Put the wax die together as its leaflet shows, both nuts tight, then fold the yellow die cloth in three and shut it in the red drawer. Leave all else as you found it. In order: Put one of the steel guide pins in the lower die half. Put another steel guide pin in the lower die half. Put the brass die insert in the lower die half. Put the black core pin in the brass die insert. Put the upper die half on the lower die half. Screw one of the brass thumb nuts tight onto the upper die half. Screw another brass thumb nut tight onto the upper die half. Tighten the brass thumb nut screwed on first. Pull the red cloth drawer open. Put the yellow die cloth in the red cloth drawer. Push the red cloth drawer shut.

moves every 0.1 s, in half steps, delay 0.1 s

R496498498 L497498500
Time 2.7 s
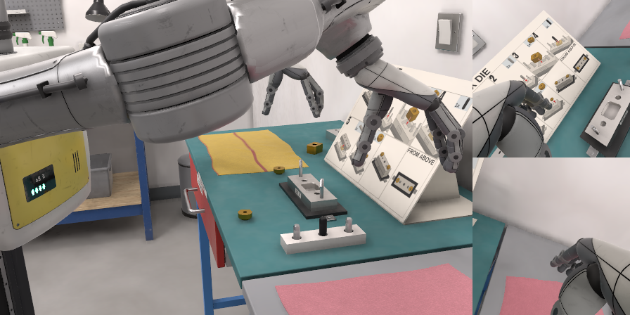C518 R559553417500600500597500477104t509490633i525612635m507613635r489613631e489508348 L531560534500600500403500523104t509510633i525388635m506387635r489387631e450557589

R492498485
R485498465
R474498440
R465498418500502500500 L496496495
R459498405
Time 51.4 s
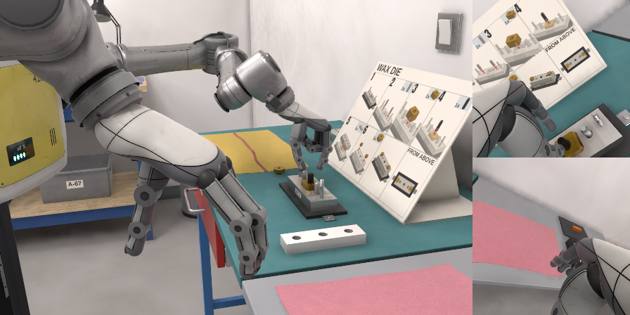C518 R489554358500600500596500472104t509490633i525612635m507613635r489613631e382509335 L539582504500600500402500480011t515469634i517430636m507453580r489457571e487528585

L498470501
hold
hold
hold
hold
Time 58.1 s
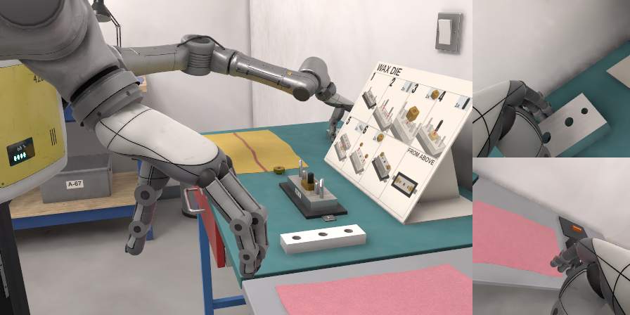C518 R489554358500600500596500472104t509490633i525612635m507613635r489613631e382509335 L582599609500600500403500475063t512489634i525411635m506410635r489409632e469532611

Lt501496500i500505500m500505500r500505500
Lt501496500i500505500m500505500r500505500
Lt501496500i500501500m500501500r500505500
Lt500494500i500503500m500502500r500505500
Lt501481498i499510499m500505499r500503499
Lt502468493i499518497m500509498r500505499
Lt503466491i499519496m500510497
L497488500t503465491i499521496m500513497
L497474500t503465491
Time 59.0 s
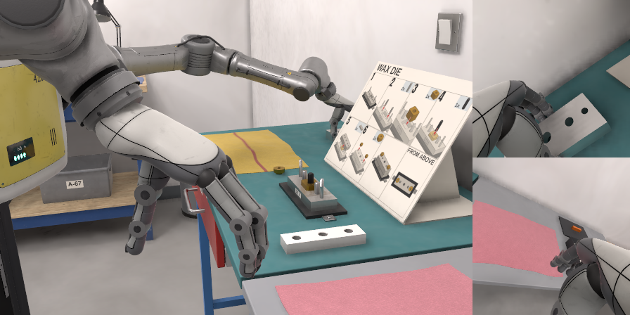C518 R489554358500600500596500472104t509490633i525612635m507613635r489613631e382509335 L582599609500600500403500475052t513484634i525416635m507415635r489415631e469532611

L497450500t503465491
L497428500t503465491
L486410496t503464491
L468402488t503464491
L443416481t503464491i498520496
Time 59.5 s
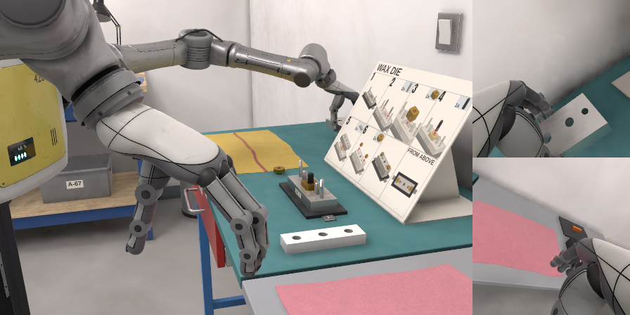C518 R489554358500600500596500472104t509490633i525612635m507613635r489613631e382509335 L581587608501600500403501475052t513484634i525416635m507416635r489415631e467527612

L417446472t503464491e441454542
L399472467500502503500t503464491e429456544
L392482462t503464491
L397486452498502501500t503464491
L406488439498502501500t503464491
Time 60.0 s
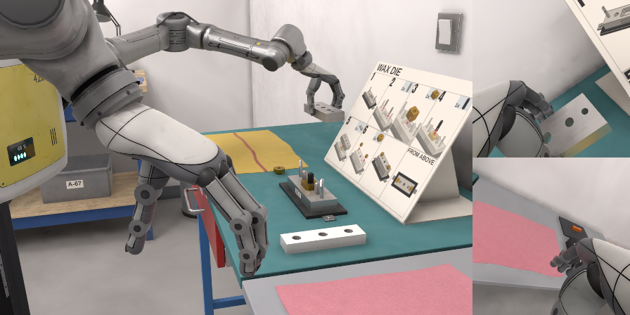C518 R489554358500600500596500472104t509490633i525612635m507613635r489613631e382509335 L558575600501600501403501476052t513484634i525416635m507416635r489415631e446513625

L421488423t503464491
L441490408t503464491
L461492396500502503500t503464491
L479494388t503464491
L490494386t503464491e561516470
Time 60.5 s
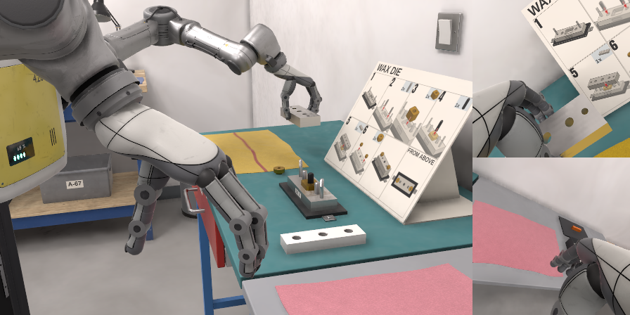C518 R489554358500600500596500472104t509490633i525612635m507613635r489613631e383509335 L542573578501600500403501477052t513484634i525416635m507416635r489415631e446512625

L493496386498502501500t503464491
L494494388t503464491
L494496388t503464491
L494494388500502500500t503464491
L496494389t503464491
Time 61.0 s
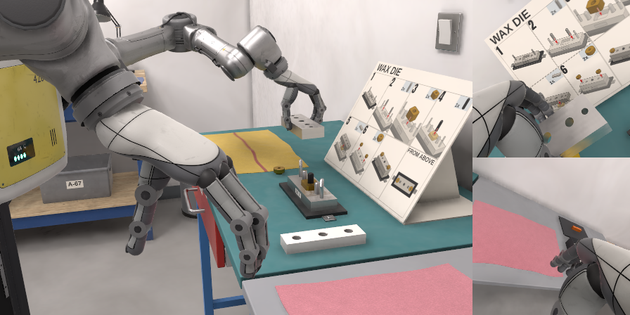C518 R489554358500600500596500472104t509490633i525612635m507613635r489613631e382509335 L541573549501600500403501477052t513484634i525416635m507416635r489415631e463518614

L496494389500502500500t503464491e574518432
L494494388t503464491e571512427
L494494391500502500500t503464491e567512422
L494496391t503464491e565516416
L495500395500502500500t503464491e559516413
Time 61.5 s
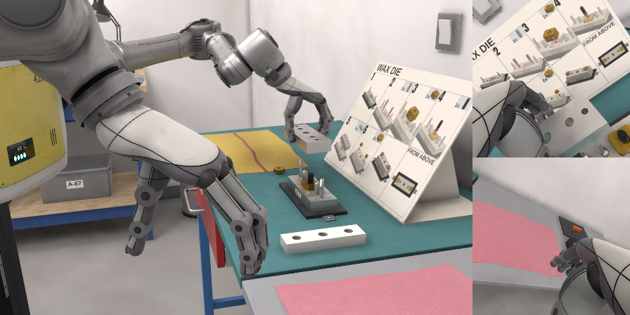C518 R489554358500600500596500472104t509490633i525612635m507613635r489613631e382509335 L540573523501600500402501479052t513484634i525416635m507416635r489415631e478521600

L495506403t503464491e549514422
L494514430500502500500t503464491e535518437
L495524464t503464491e518520469
L498522491t503464491e506516492
L497510503t503464491e502510499
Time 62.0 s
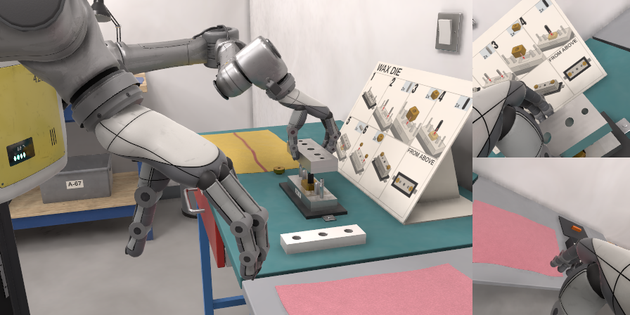C518 R489554358500600500596500472104t509490633i525612635m507613635r489613631e382509335 L539577501500600501402500480052t513484634i525416635m507416635r489415631e488525583

Lt503464491e502500496
L497496503t503464491
Lt503464491
Lt503464491
Lt503464491
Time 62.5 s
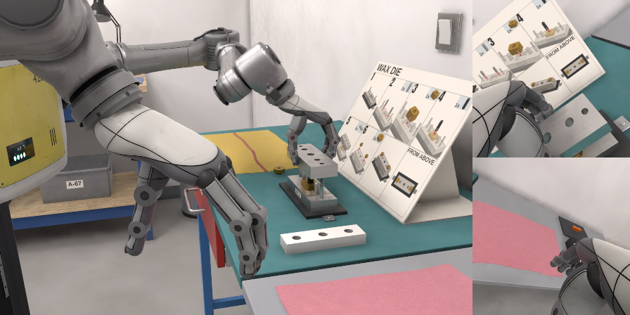C518 R489554358500600500596500472104t509490633i525612635m507613635r489613631e382509335 L539579501500600500402500480052t513484634i525416635m507416635r489415631e488527583

Lt502464491
L497494505t502464491
Lt502464491
Lt502464491
Lt502464491
L498494501t502464491
Lt502464491
L498498501t502464491
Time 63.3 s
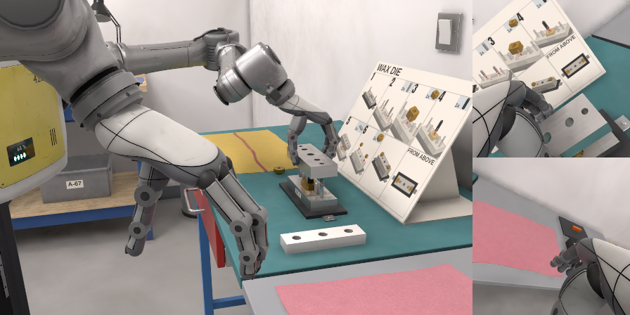C518 R489554358500600500596500472104t509490633i525612635m507613635r489613631e382509335 L539579502500600500402500480052t513484634i525416635m507416635r489415631e488527583

L500502503t502464491
L500506503t502464491
L498506501t502464491
L497506503t502464491
L497504503t502464491
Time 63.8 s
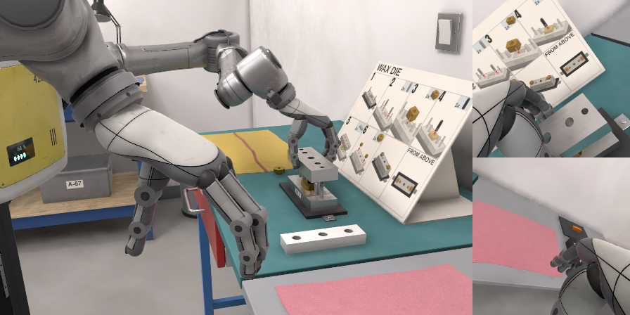C518 R489554358500600500596500472104t509490633i525612635m507613635r489613631e382509335 L540582502500600500402500480052t513484634i525416635m507416635r489415631e488528583

L497504503t502464491
L498504501t502464491
L498506501t502464491
L498506501t502464491
L497506503t502464491
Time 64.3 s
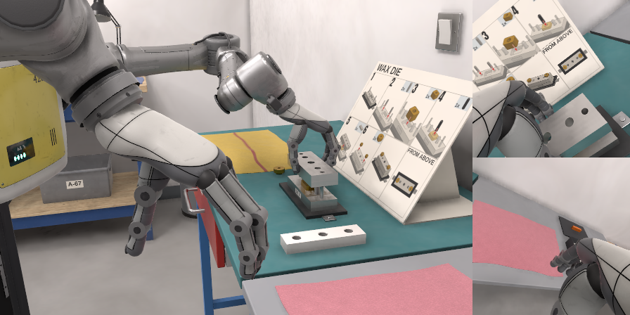C518 R489554358500600500596500472104t509490633i525612635m507613635r489613631e382509335 L540585502500600500402500480052t513484634i525416635m507416635r489415631e488530583

L497506503t502464491
L497506503t502464491
L498506501t502464491
L498506501t502464491
L498506501t502464491
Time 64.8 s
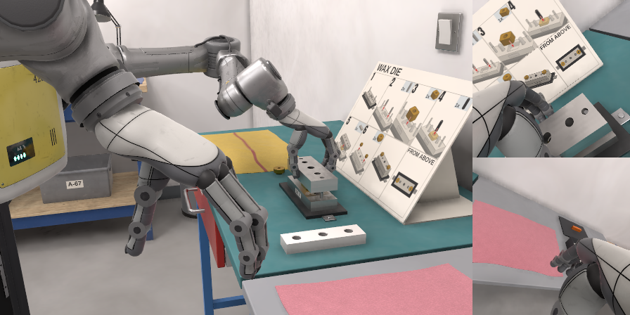C518 R489554358500600500596500472104t509490633i525612635m507613635r489613631e382509335 L540588502500600500402500480052t513484634i525416635m507416635r489415631e488532583

L497506503t502464491
L497506503t502464491
L498506501t502464491
L498506501t502464491
L498506501t502464491
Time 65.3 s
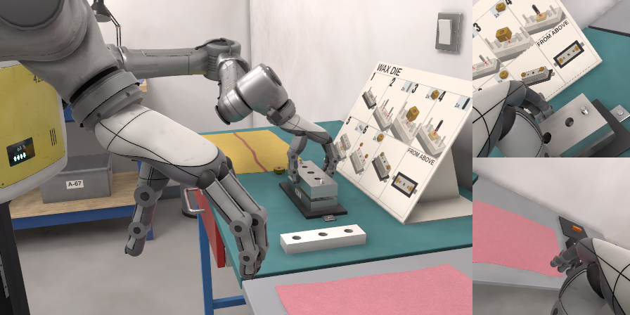C518 R489554358500600500596500472104t509490633i525612635m507613635r489613631e382509335 L540591502500600500402500480052t513484634i525416635m507416635r489415631e488534583

L498504501t502464491
L497500503t502464491
L497496503t502464491
Lt502464491
Lt502464491
L498500501t501473494i499515497m499509498r500504500
Lt500491499i500505499m500503499r500501500
Lt500501500i500499500m500499500r500499500
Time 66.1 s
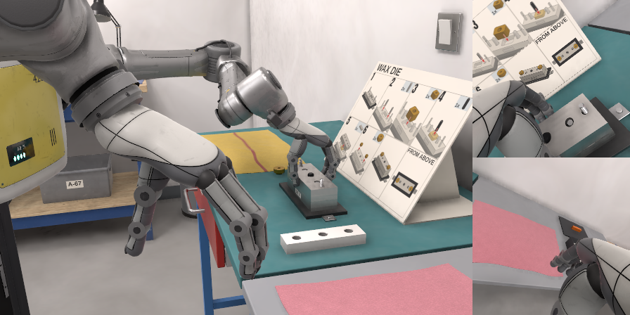C518 R489554358500600500596500472104t509490633i525612635m507613635r489613631e382509335 L540592502500600500402500480054t513485634i525416635m507415635r489415632e488534583

hold
Li500499500m500499500r500499500
Lt500500499i500499500m500499500r500499500
Lt500502500i500497500m500497500r500497500
Lt499506500i500494500m500494500r500494500
Li500494500m500494500r500493500
Lt500502500i500497500m500497500r500496500
Lr500499500
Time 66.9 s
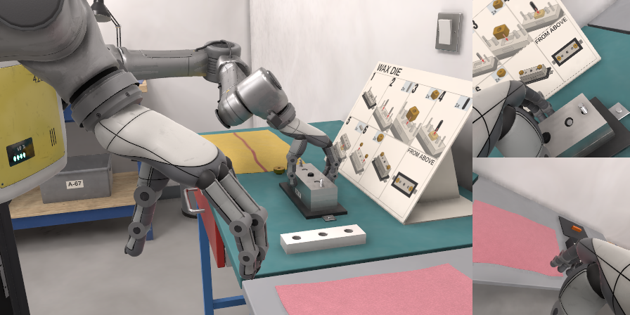C518 R489554358500600500596500472104t509490633i525612635m507613635r489613631e382509335 L540592502500600500402500480068t512492634i525408635m507408635r489407632e488535583

Lt500499500
L498494501t500499500e502492496
Re508502501 L498480501t500499500
L497460503
L497444503
L498430501e500458500
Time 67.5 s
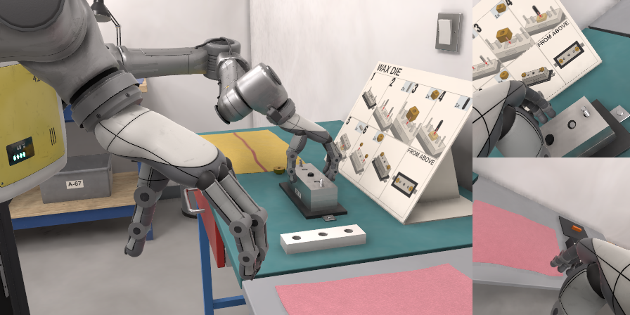C518 R489554358500600500596500472104t509490633i525612635m507613635r489613631e382509335 L539587502500600500402500480067t512491634i525408635m507408635r489407632e488530583

L500440503
L500458503
L498478501
L497492503
hold
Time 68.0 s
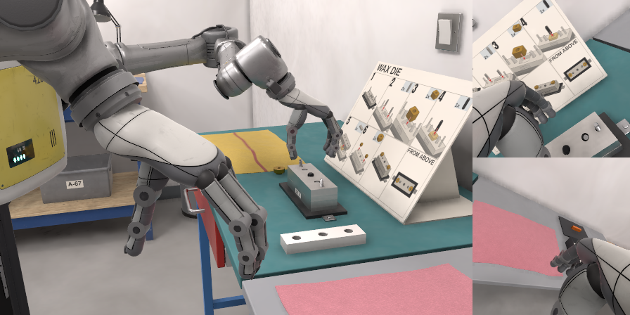C518 R489554358500600500596500472104t509490633i525612635m507613635r489613631e382509335 L539576502500600500402500480066t512491634i525408635m507408635r489407632e488525583

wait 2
Lt500502501i499497501m499506498r500502500
Lt499508501i496490501m499523489r499517495
Lt498514500i494486500m499537470r499541476
Lt497516498i493485498m500535454r500543455
Li495490498m501520464r501528453
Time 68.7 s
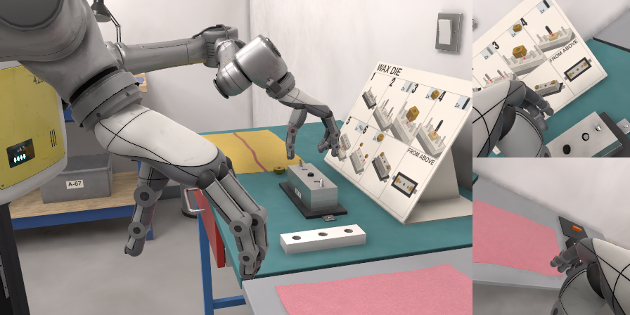C518 R489554358500600500596500472104t509490633i525612635m507613635r489613631e382509335 L539576502500600500402500480068t510502635i520395636m505441613r488440616e488525583

Lt499506499r501509469
Lm501502492r501502488
Lm500500494r500500494
L497500500t501496501i500502501r500499496
L482500492500496500500t501492501i500505501
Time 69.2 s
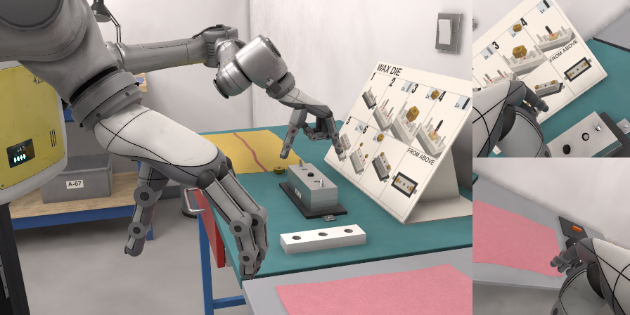C518 R489554358500600500596500472104t509490633i525612635m507613635r489613631e382509335 L539576502500600500402500480074t509510633i517388634m507453581r489457574e488525583

L462502481500492500500t502490500i500508501
L440504468500490500500t502490500i500509500r500500499
L423506458500486500500t502490500i500510500
L411506450500484500500t502490500i500510500e522488440
L406508447500484500500t502489500i500510500e522456428
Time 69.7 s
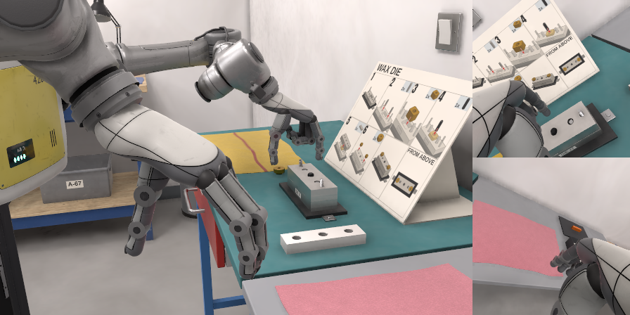C518 R489554358500600500596500472104t509490633i525612635m507613635r489613631e382509335 L526577494501600500404501471051t511494634i517402635m506453580r489456571e492525575

L406508447501482502500t502489500i500510500e519434416
L408514450500482503500t502490500i500510500e514430410
L426534461500486503500t501492500i499510500e511456421
L446552473500490503500t500495499i500508499m500500499r500500499e511502437
L471554488t499504500i500501500m501500500r501500500e509526465
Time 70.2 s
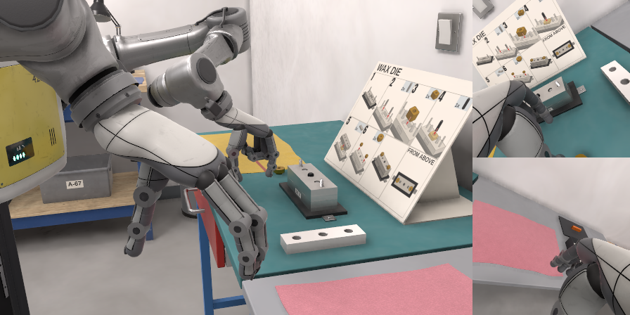C518 R489554358500600500596500472104t509490633i525612635m507613635r489613631e382509335 L504583482501600500409501458028t514479634i516418635m506453580r489456571e495514555

L489542499t500502500i500501500
L497522503t500502500r500500501
Lt501487498i501513498m500500498r499500499
Lt500499500i500501500m499500500r499500500
Lt500498500i500502500
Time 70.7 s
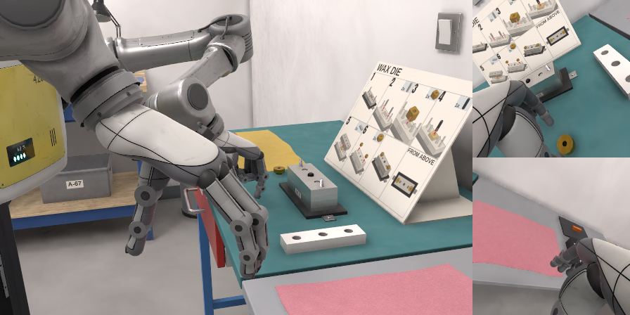C518 R489554358500600500596500472104t509490633i525612635m507613635r489613631e382509335 L502591480500600500410500457020t514475633i517426634m507453579r489456571e496518553

L498500501t499504501i499494501
L498510501500502500500t500501501
L498522501
L498528501500504500500
L498530501
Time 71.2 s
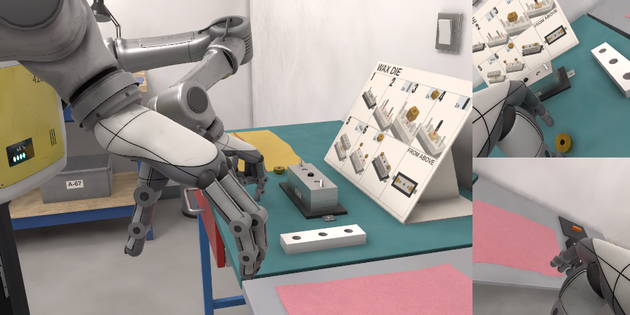C518 R489554358500600500596500472104t509490633i525612635m507613635r489613631e382509335 L502594480500600500409500458025t514478634i516420635m506453580r489456571e497521553

L498528501499504498500
L497524503
L497512503
hold
hold
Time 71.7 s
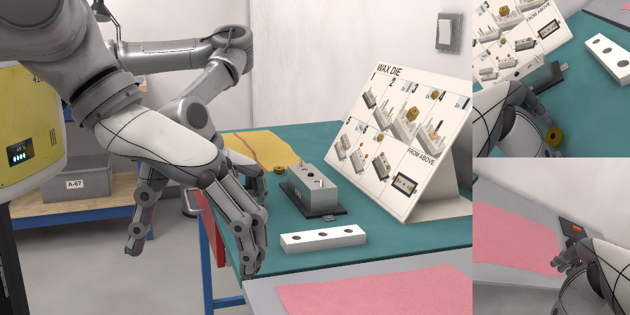C518 R489554358500600500596500472104t509490633i525612635m507613635r489613631e382509335 L502600480500600500408500460025t514478634i516420635m506453580r489456571e497524553

Lt500497500i500502500
Lt501494500i500505500
hold
Lt501495500i500505500
Lt501496500i500505500
Lt501496500i500505500
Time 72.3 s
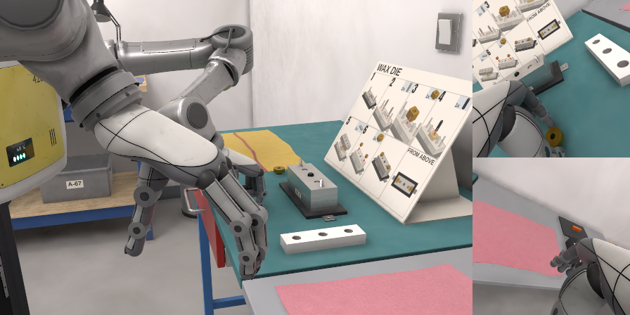C518 R489554358500600500596500472104t509490633i525612635m507613635r489613631e382509335 L502600480500600500408500460015t515471634i517426636m506453580r489456571e497524553

Lt501496500i500505500
Lt500500499i500502500
Lt500496499i500506499m500500499r500500499
Lt501491497i501510497m500500497r500500497
Lt501488497i502512496m500500496
L498484501t501488497r500500497
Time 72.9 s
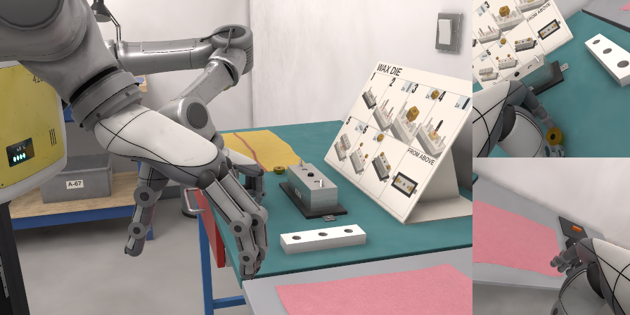C518 R489554358500600500596500472104t509490633i525612635m507613635r489613631e382509335 L502600480500600500408500460012t515469634i516429635m507453578r489456569e497524553

L498464501t501488497i501511497m500500497r500500497
L498442501t501488497m500500497r500500497e496458501
L501426504t501488497m500500497r500499497
L519412507t501488497m500500497r500499497
L543412510t501488497m500500497r500499497
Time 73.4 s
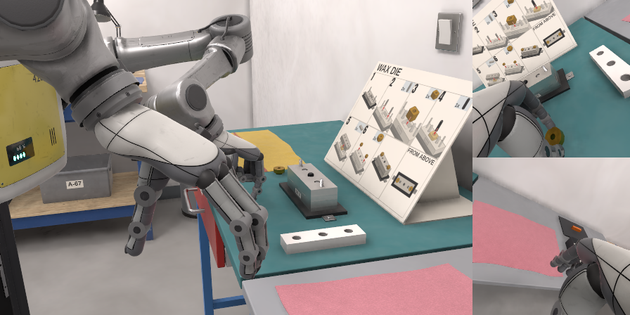C518 R489554358500600500596500472104t509490633i525612635m507613635r489613631e382509335 L502587480500600499408500460012t515469634i516429635m507453573r489456564e495514555

L573434513501498502500t501488497m500500497r500499497
L597460519t501488497m500500497e491482524
L606474521500498500500t501488497m500499497r500499498e493490519
L608476522499496498500t501488497r500499499e496496514
L604478521t501488497m500499499e500502506
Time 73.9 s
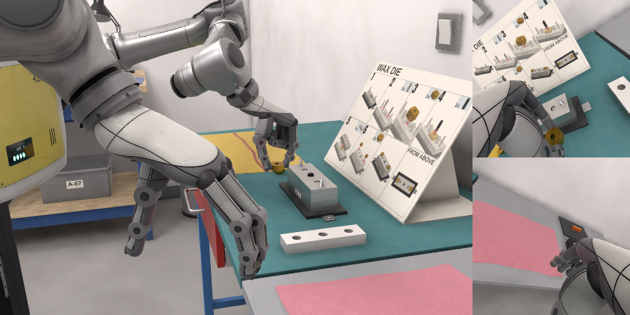C518 R489554358500600500596500472104t509490633i525612635m507613635r489613631e382509335 L524574484499600500409499459012t515469634i516429635m507452568r489454560e493508561

L592482520499498496500t501488497e502504499
L564500515t501488497
L535514509500498497500t500488497
L512516505t500489497
Lt500489497
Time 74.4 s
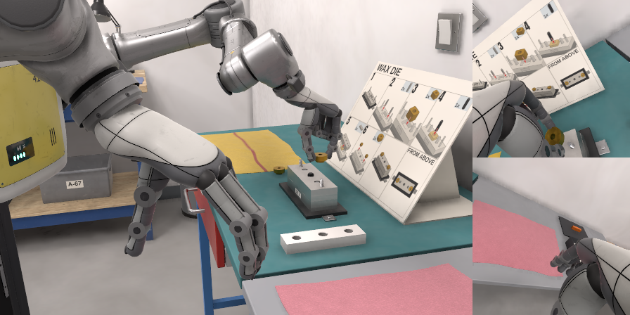C518 R489554358500600500596500472104t509490633i525612635m507613635r489613631e382509335 L542573487499600500410499457012t515469634i516429635m507452568r489454560e494509561

Lt500488497
Lt500488497
Lt500489497
L498504501t500489497
L498508501t500489497
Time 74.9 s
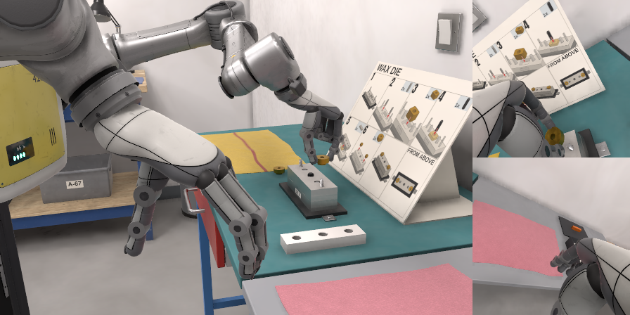C518 R489554358500600500596500472104t509490633i525612635m507613635r489613631e382509335 L542574487500600500410500457012t515469634i516429635m507452568r489454560e494510561

L498510501t500489497
L498510501t500489497
L498510501t500489497
L498510501t500489497
L498510501t500489497
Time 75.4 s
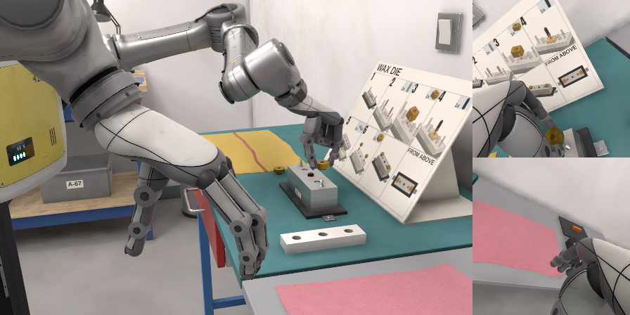C518 R489554358500600500596500472104t509490633i525612635m507613635r489613631e382509335 L542577486500600500410500457012t515469634i516429635m507452568r489454560e494512561

L497510503t500489497
L497510503t500489497
L497510503t500489497
L498510501t499489497
L500510503t499489497
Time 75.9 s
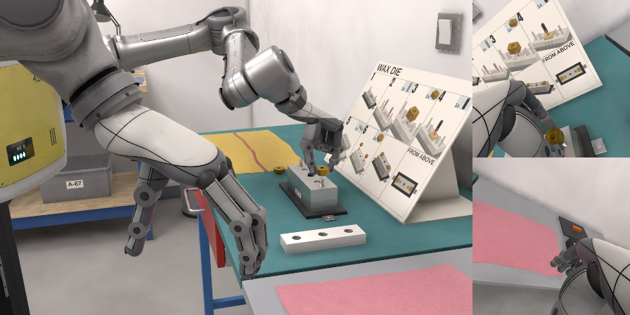C518 R489554358500600500596500472104t509490633i525612635m507613635r489613631e382509335 L542580486500600500410500457012t515469634i516429635m507452568r489454560e494514561

L500508503t499489497
L498508504t499489497
L497506503t499489497
L498506501t499489497
L498508501t499489497
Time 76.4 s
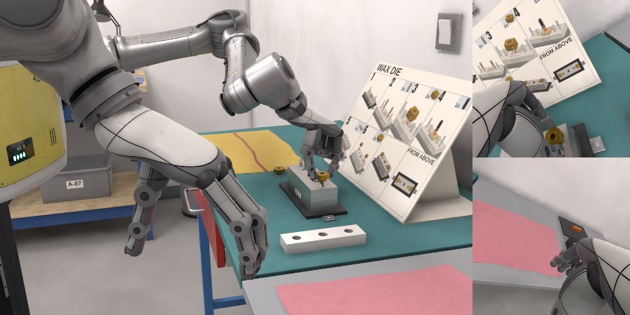C518 R489554358500600500596500472104t509490633i525612635m507613635r489613631e382509335 L542583486500600500410500457012t515469634i516429635m507452568r489454560e495515560

L498508501t499489497
L497508503t499489497
L498506504t499489497
Lt499489497
Lt499489497
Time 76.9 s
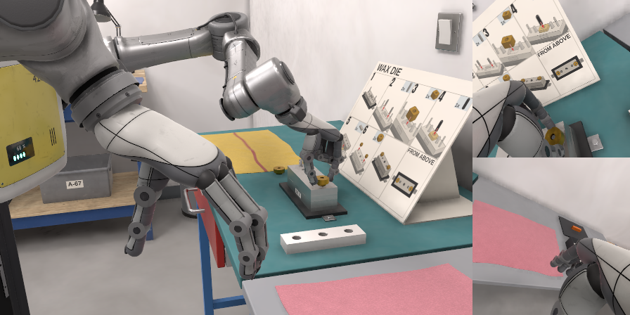C518 R489554358500600500596500472104t509490633i525612635m507613635r489613631e382509335 L542585486500600500410500457013t515469634i516429635m507452568r489454560e495517560

Lt499488497
Lt499488497
L496500501t499494499i501506499
L493502501t500500499i500500501
L485502498t500501500i500499500
L475504493t500502500e502500490
L475502484i500502499e502498485
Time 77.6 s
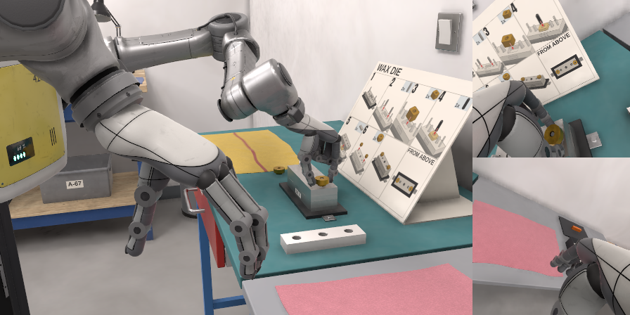C518 R489554358500600500596500472104t509490633i525612635m507613635r489613631e382509335 L541585486500600500410500456016t515469633i516423636m507452568r489454560e495517560

L483502478t500502500e504502478
L487502474t499505500i501507498m500500501e506508473
L485502474t499509500i503507498m500501506r500502505e504502475
L477502477i503510498m500502508r501503507e503500482
L473500484i502512499m500502508r501503507e502502487
